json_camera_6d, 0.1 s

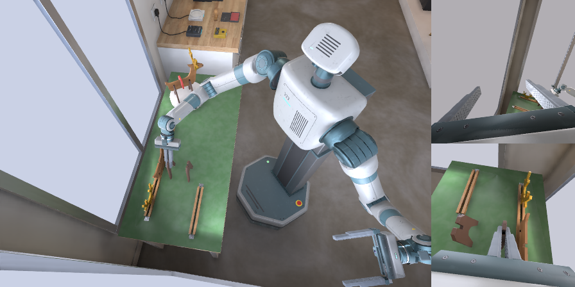R -259 121 1355, -5 86 50, -99 -12 11, 8. L 406 373 775, -99 15 4, -15 -98 16, 128. Base. Camera 1340, -4 -48 -87
{"right": {"position": [-0.259, 0.121, 1.355], "rotation": [-0.156, 0.491, -0.857, -0.986, -0.122, 0.110], "gripper": 0.008}, "left": {"position": [0.406, 0.373, 0.775], "rotation": [-0.065, -0.155, -0.986, -0.146, -0.976, 0.163], "gripper": 0.128}, "base": [0.000, 0.000, 0.000]}

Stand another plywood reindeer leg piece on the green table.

{"right": {"position": [-0.258, 0.125, 1.358], "rotation": [-0.164, 0.490, -0.856, -0.985, -0.130, 0.114], "gripper": 0.000}, "left": {"position": [0.406, 0.373, 0.775], "rotation": [-0.064, -0.155, -0.986, -0.146, -0.976, 0.163], "gripper": 0.128}, "base": [0.000, 0.000, 0.000]}
